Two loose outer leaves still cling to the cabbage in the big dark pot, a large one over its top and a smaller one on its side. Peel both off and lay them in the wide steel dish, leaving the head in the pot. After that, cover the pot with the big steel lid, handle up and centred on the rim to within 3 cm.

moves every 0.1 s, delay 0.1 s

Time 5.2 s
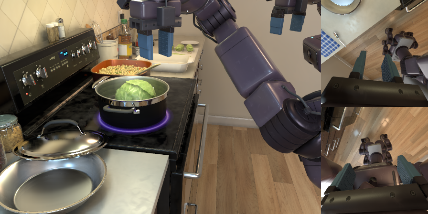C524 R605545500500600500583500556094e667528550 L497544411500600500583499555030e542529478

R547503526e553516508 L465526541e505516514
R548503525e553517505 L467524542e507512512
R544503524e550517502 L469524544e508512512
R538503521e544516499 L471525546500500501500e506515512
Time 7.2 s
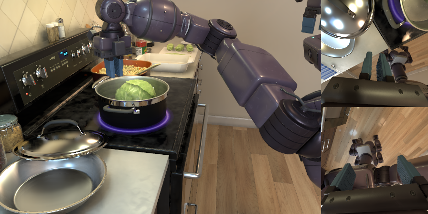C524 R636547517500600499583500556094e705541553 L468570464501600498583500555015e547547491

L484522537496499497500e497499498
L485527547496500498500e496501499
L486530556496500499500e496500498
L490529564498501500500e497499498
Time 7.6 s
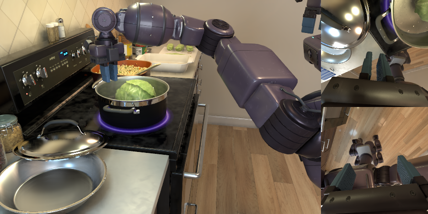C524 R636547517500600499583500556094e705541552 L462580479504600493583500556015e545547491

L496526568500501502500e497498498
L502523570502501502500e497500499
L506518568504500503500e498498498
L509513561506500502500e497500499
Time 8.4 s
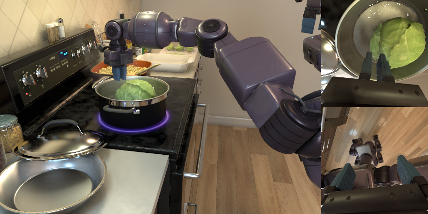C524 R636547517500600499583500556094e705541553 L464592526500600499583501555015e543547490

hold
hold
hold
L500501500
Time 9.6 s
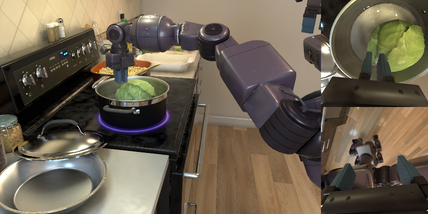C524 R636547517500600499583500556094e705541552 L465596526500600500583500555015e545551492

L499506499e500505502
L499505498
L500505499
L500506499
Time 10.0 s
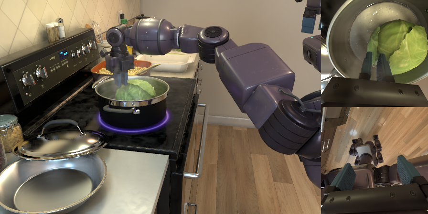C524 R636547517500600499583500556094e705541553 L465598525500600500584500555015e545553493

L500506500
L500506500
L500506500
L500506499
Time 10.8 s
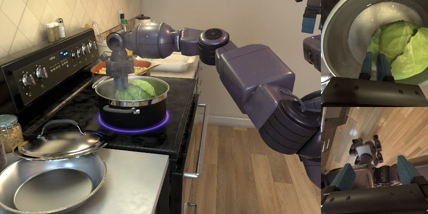C524 R636547517500600499583500556094e705541553 L465602525500600500584500555015e545555494

hold
hold
hold
hold
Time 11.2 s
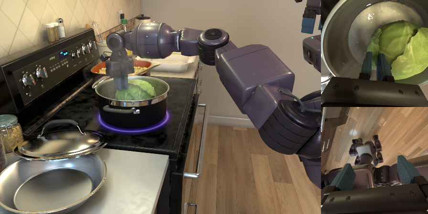C524 R636547517500600499583500556094e705541553 L465602525500600500584500555015e545555494

hold
L499502500
L499504500
hold
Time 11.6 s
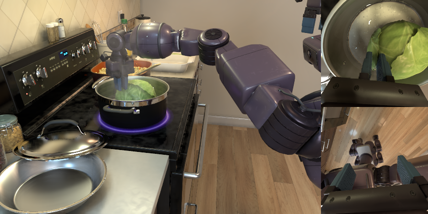C524 R636547517500600499583500556094e705541553 L465602525500600500584500555015e545555494

hold
hold
L500503500500500500495
hold
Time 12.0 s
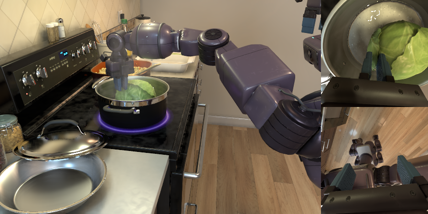C524 R636547517500600499583500556094e705541553 L465602525500600500584499555015e545555494

hold
hold
L500502500499500501497
hold
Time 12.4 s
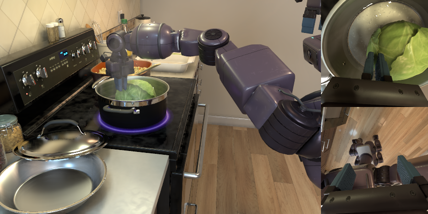C524 R636547517500600499583500556094e705541553 L465603525500600501584499555006e545555494

hold
hold
L500502500500500499497
hold
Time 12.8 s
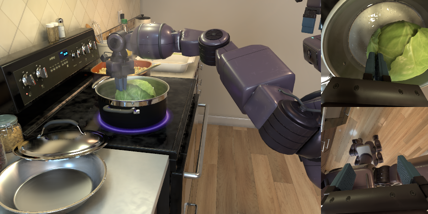C524 R636547517500600499583500556094e705541553 L465603525499600500584501555005e546556494

L501502501
L502502501500500499505
hold
hold
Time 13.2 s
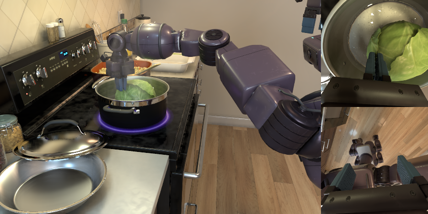C524 R636547517500600499583500556094e705541553 L465603525499600499584501555005e546556494

hold
hold
L501502501501500499500
hold
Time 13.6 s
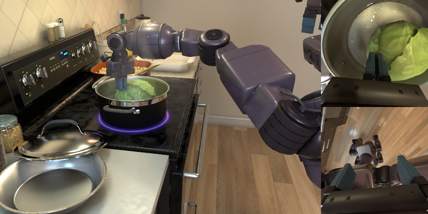C524 R636547517500600499583500556094e705541553 L465603525499600499584501555005e546556494

hold
hold
L500502500e498496498
Le497488494
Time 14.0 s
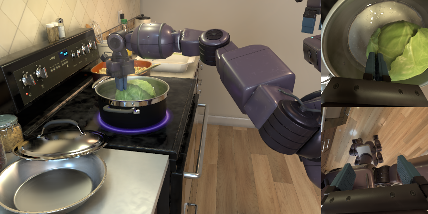C524 R636547517500600499583500556094e705541553 L465602525499600500584501555005e546556494

Le495483491
Le494481490
L500502500e493482489
Le492483489
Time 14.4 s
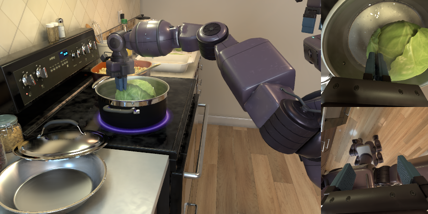C524 R636547517500600499583500556094e705541552 L465603525499600500584501555005e544550492

Le492483488
L500502500498500503500
L500501500495500507500e509498503
L501501501493500511500
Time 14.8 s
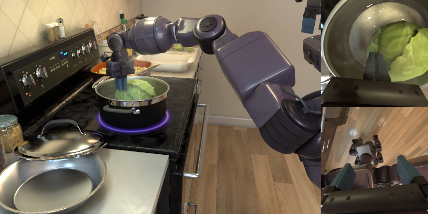C524 R636547517500600499583500556094e705541553 L465603525497600498584504555005e542544488

L500501500492500512500
L499502499492500512500
L499502500491500512505
L499502500491500512500
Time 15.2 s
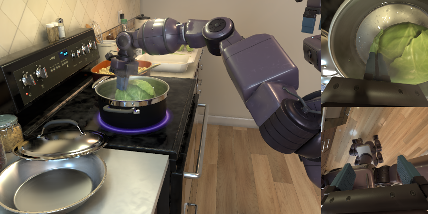C524 R636547517500600499583500556094e705541553 L465602525481597488582522553004e549546492

L500502500491500513505
L499503499491500512500
L499503499491500512505e516510507
L499503499493500509505
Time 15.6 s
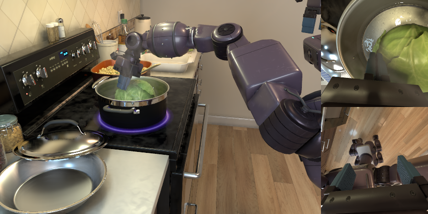C524 R636547517500600499583500556094e705541553 L465602525464591478576542550003e557551496

hold
L500503500499500500505
hold
hold
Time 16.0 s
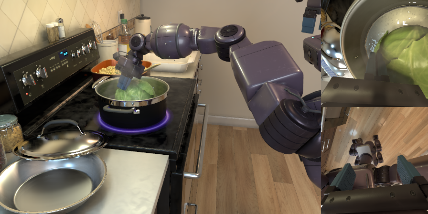C524 R636547517500600499583500556094e705541553 L465602525459587474573549548002e560553497

hold
hold
Le498498499
Le495492496
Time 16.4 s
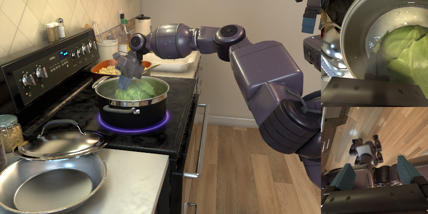C524 R636547517500600499583500556094e705541553 L464602525459587474573549548002e559553497

L499503499e493487493
Le491485492
Le489484491
L500503500498499501500
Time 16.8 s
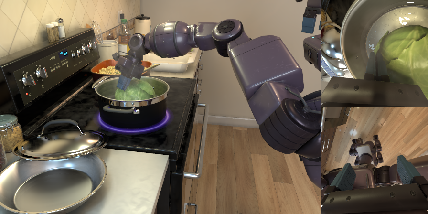C524 R636547517500600499583500556094e705541553 L464602525459587474573549548002e557548495

L500502500496499505500
L500502500493500509500
L500502500492500511500
L499502499493500510500e511511507
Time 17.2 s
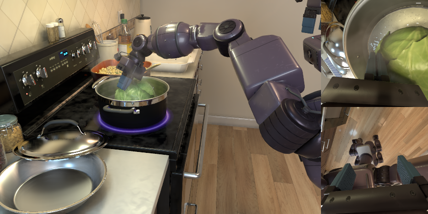C524 R636547517500600499583500556094e705541553 L464602525452582469568557545002e559548495

L499503499496500506500
hold
hold
hold
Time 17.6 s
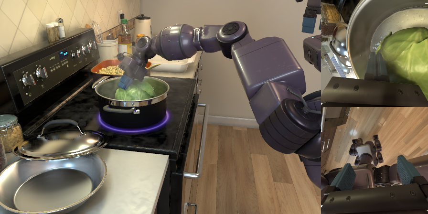C524 R636547517500600499583500556094e705541553 L465601526447578467565563543002e562550497

Le496499499
Le494494496
L497504497498499501505e493493496
L497504497497499502500
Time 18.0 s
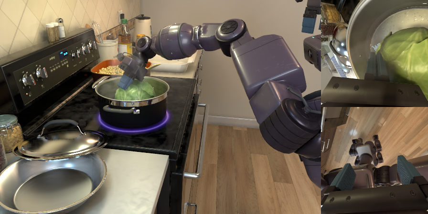C524 R636547517500600499583500556094e705541553 L465601526447578467565563543002e561548496

L497503498496500504500
L497502498495500505500
L498503498496500505500
L498503498495500506500
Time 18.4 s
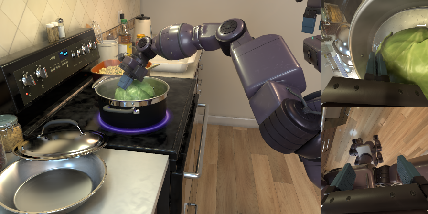C524 R636547517500600499583500556094e704541553 L465601525444575464563566541002e561548496

L498503498495500506500
L498504499496500504505
L498506499498500503490
hold
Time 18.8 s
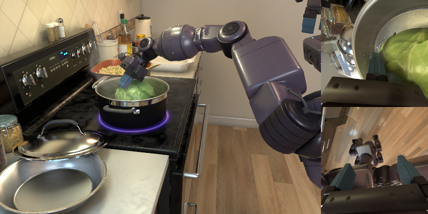C524 R636547517500600499583500556094e704541553 L464600525441571462560570539000e562550497

hold
L499501501500500500500
hold
hold
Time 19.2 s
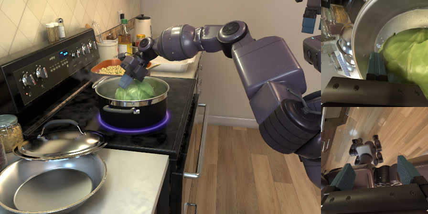C524 R636547517500600499583500556094e704541553 L464600526442572463560569540000e562550497

hold
hold
L499494499499500501514
L498488499500500500500e501498499
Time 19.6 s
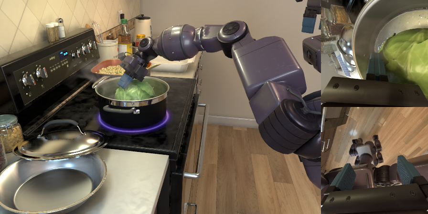C524 R636546517500600499583500556094e704541553 L464600526441571462560570539000e563550497

L498487499503500496500e498496498
L500493499505500491500e493494496
L500498499508499487500e488492494
L499499500509500485500
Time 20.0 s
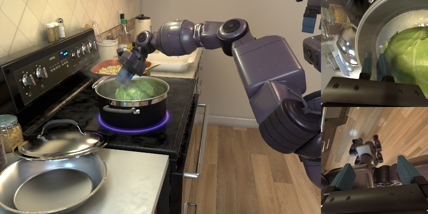C524 R636546517500600499583500556094e704541553 L464596525447577466565564542014e562548496

L500497499510500484500e483489491
L500497498511500484500e481489491
L500498499511500484500e482493492
L499498499511500483500e480494491
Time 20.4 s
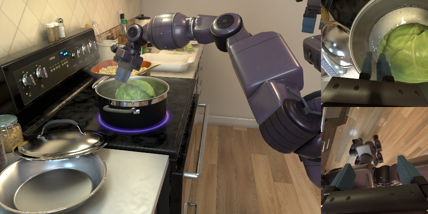C524 R636547517500600499583500556094e705541553 L464594525465591478576542550014e556544492

L499496499510500483500
L499496498510500484500e479497491
L500497499509500485500e482500493
L500499500508500487500e484503495
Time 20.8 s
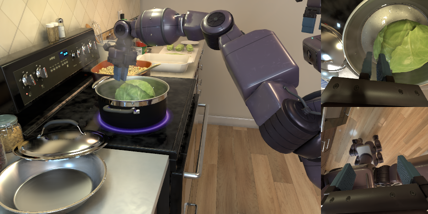C524 R636547517500600499583500556094e704541553 L464592524486599491583516554014e547541488

L500498500506500490500e488503496
L500498499504500494500
L501499499502500497500
hold
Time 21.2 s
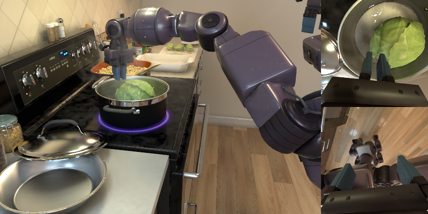C524 R636546516500600500583500556094e704541553 L464591524498600499584502554014e543542487

hold
hold
L500499500
L500501500501500499503
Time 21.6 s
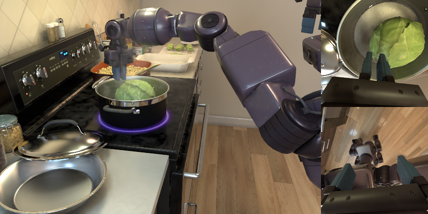C524 R636547517500600499583500556094e704541553 L464592524499600499584501555014e542542487

L499505501502500497500e496505501
L499507501503500495500e494507501
L499506500504500494500e493508501
R500500500 L499505500504500494500e493506499
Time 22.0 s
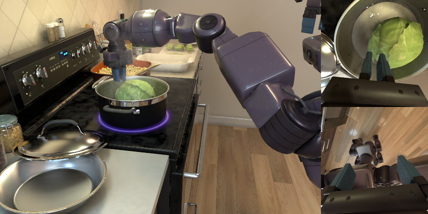C524 R636547517500600499583500556094e704541553 L464593524504600502584496555017e541543487

L500505500504500495500e493505500
L500507501504500495500e493506500
L500507501504500494500e493507500
L500506500503501494500e492508500
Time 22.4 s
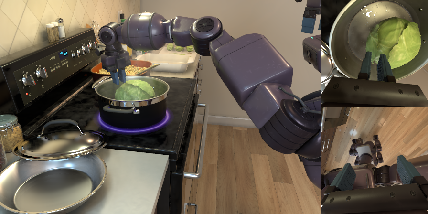C524 R636547517500600499583500556094e704541553 L464595524511599508583486554017e538545487

L500506500503501494500e494507499
L500506501503500495500e494507500
L500506500503500496500e495507501
L500506501502500497500e499507501
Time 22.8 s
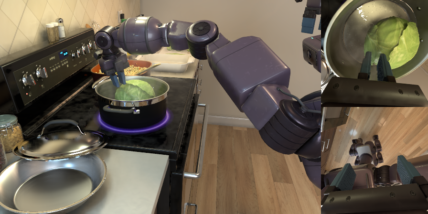C524 R636547517500600499583500556094e704541553 L464598524519598512582478553017e535548487

L500507501e500507503
L501506501e502508504
L501506500e503508505
L501506500e503506504
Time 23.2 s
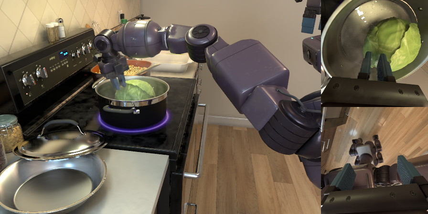C524 R636547517500600499583500556094e704541553 L464600525521597513582476552017e535551488

L501507500e502505503
L501506502
L501505501
L501506500
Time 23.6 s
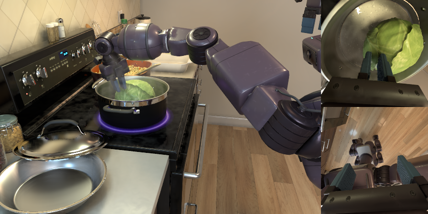C524 R636547517500600499583500556094e704541553 L464602525520597513582476552017e536553489

L501508501
L500500500
L500500500
hold
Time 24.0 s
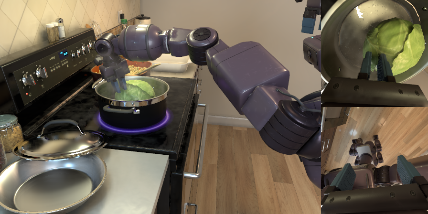C524 R636547517500600499583500556094e704541553 L464603525521597513581475553017e536554489

hold
hold
hold
hold
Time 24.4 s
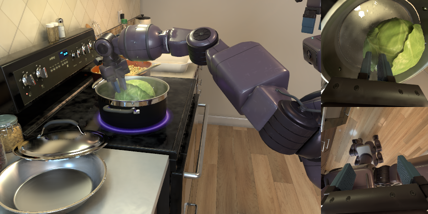C524 R636547517500600499583500556094e704541553 L464603525520597513582476553017e536554489

L499503500
L498505500
hold
hold
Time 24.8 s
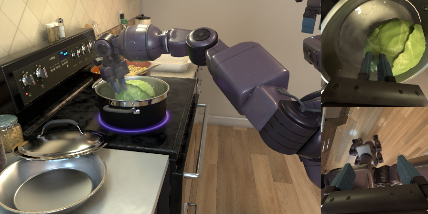C524 R636547517500600499583500556094e704541553 L464603525520597513582476552018e536554489

hold
L500503500500500500492
L501503501
L502503501
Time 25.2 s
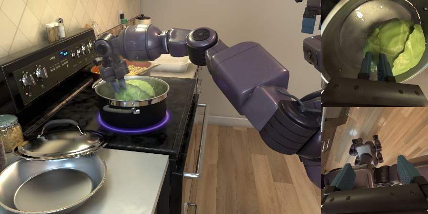C524 R636547517500600499583500556094e704541553 L464603525521597514582475552016e535554489

L502502501499500500495
hold
L501503501500500500495
hold
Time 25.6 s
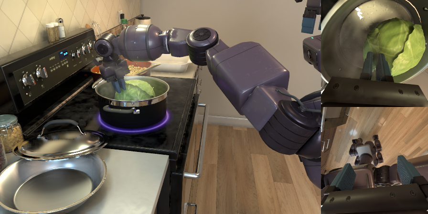C524 R636547517500600499583500556094e704541553 L464603525520597513582476552012e536554489

hold
hold
hold
hold
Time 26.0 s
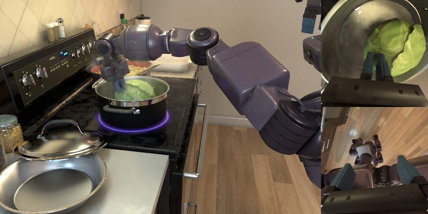C524 R636547517500600499583500556094e704541553 L464603525519597513582477553011e536554490

Le499497498
Le496490494
Le494484490
Le493483488
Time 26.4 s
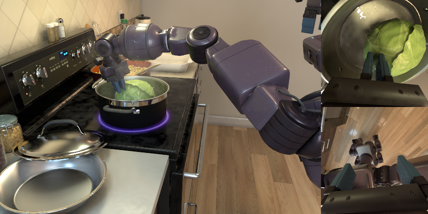C524 R636547517500600499583500556094e704541553 L464603525519597513582477553011e536552489

Le492484488
L501502501e491484487
Le491486487
L501502501498500503500
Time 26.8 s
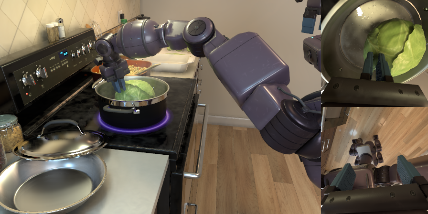C524 R636547517500600499583500556094e704541553 L464604525519597513582477552011e532544483

L501502501495500508500
L501502501492500512500e518499510
L500503501492500512492
L500503500492500512500
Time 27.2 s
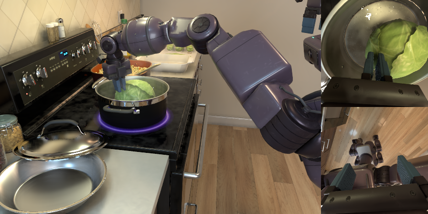C524 R636547517500600499583500556094e705541553 L464603525507600505584491554009e536544485

L500503501492500512500
L501503501491500513500
L500504500491500513500
L500504500491500513500
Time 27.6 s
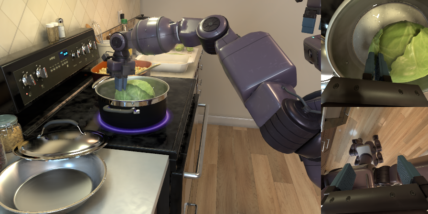C524 R636547517500600499583500556094e705541553 L464603525490599494584512554006e544545489

L500504500492500512500
L500505501491500513500
L500505500491500513500
L500505501491500512500e518513510
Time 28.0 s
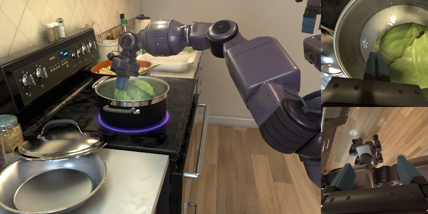C524 R636547517500600499583500556094e705541553 L464602525472594483579533551004e553549494

L500505501492500512500e515510508
L499505500494500508500e511506504
hold
hold
